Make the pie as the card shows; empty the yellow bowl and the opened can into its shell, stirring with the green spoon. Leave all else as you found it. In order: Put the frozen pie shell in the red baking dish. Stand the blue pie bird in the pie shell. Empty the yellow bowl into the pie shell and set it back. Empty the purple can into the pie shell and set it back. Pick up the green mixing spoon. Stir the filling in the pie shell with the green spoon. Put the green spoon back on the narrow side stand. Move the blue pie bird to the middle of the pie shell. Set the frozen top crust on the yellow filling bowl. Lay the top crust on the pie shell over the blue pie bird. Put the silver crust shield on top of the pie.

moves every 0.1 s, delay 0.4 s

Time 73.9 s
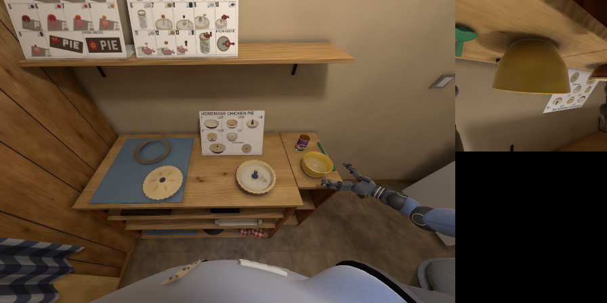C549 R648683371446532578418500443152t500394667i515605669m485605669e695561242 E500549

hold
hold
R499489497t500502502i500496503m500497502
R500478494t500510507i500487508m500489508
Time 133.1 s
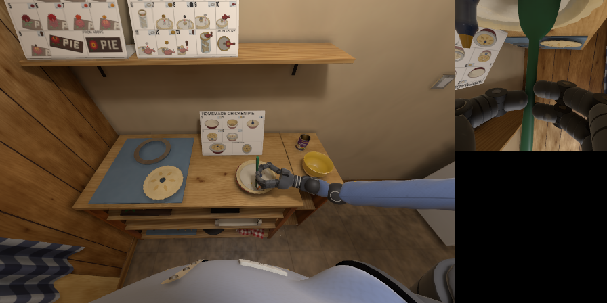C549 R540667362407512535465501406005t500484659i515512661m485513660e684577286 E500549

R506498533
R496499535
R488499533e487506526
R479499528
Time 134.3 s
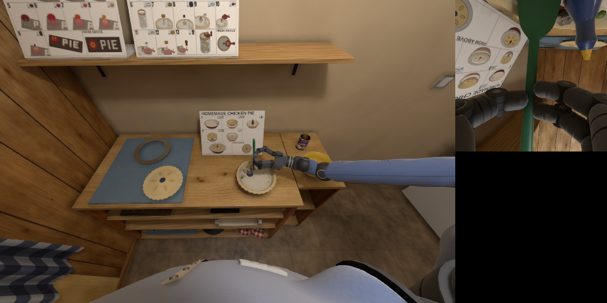C549 R531667389407512535465500406005t500484659i515512660m485513660e674581305 E500549

R492498464
R500497466m500487493e509499485
R505494471e510495484
R504487482e509493486
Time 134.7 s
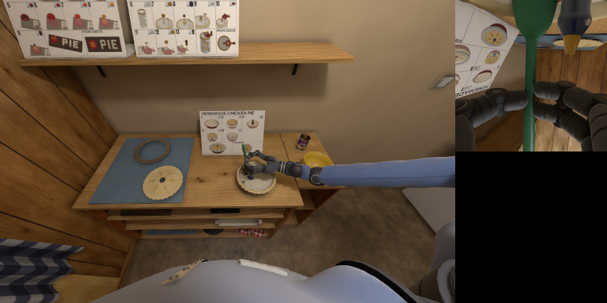C549 R522667378407513535465501406006t500485659i515512660m485513662e673583305 E500549

R502481492e508490489
R499481497
R499483499
R499490499
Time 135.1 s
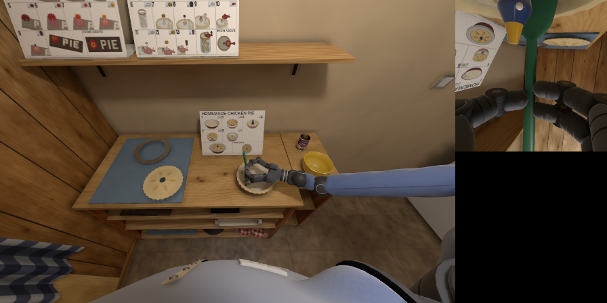C549 R523664367407512535464501407005t500485659i515512660m485513661e677581299 E500549

hold
hold
hold
hold
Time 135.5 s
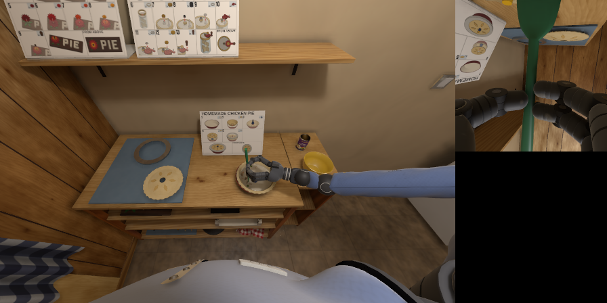C549 R523658367407512535465501406005t500485659i515512660m485512661e679578297 E500549

hold
hold
hold
hold
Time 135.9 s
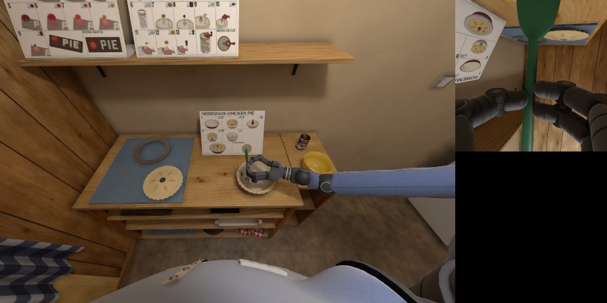C549 R523658367407512535465500406005t500484659i515512660m485513661e679578296 E500549

hold
hold
hold
hold
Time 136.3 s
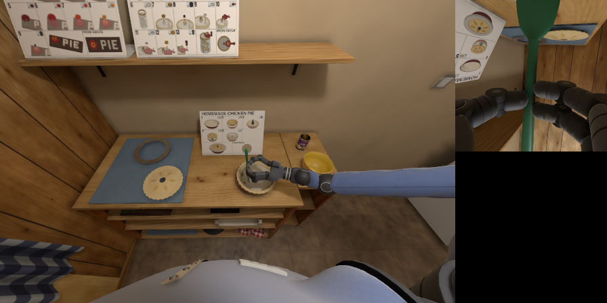C549 R523658367407512535465500406005t500484659i515512660m485513661e679578296 E500549

hold
hold
hold
hold
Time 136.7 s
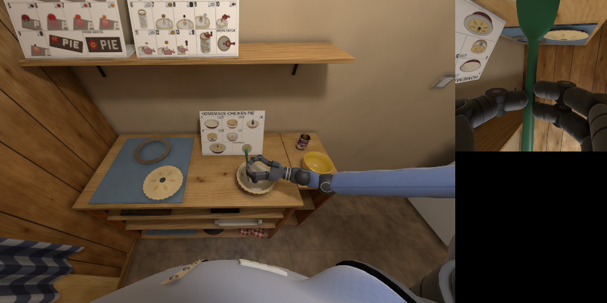C549 R523658367407512535465500406005t500484659i515512660m485513661e679578296 E500549

hold
hold
hold
hold
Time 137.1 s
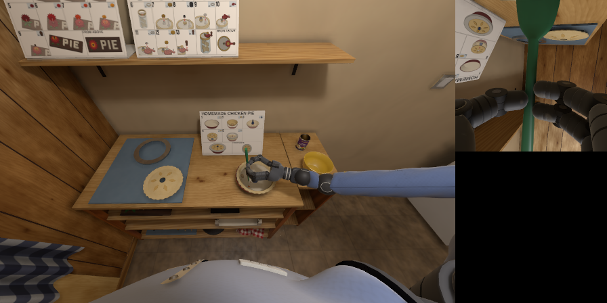C549 R523658367407512535465500406005t500484659i515512660m485513661e679578296 E500549

hold
hold
hold
hold
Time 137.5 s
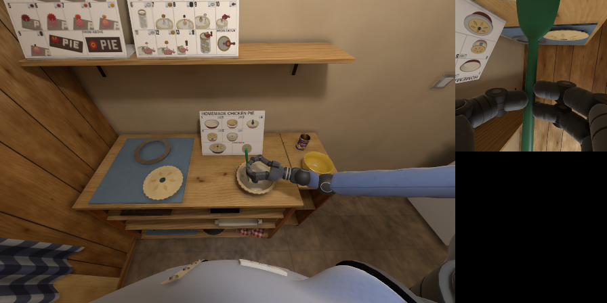C549 R523658367407512535465500406005t500484659i515512660m485513661e679578296 E500549

hold
hold
hold
hold
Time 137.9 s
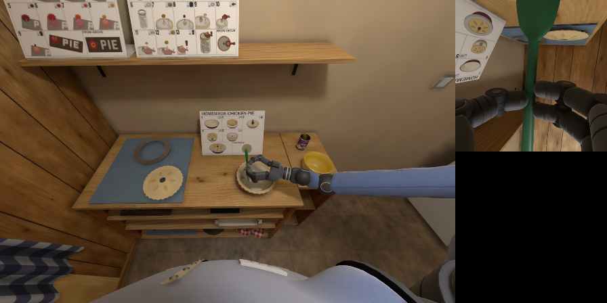C549 R523658367407512535465500406005t500484659i515512660m485513661e679578296 E500549

hold
hold
hold
hold
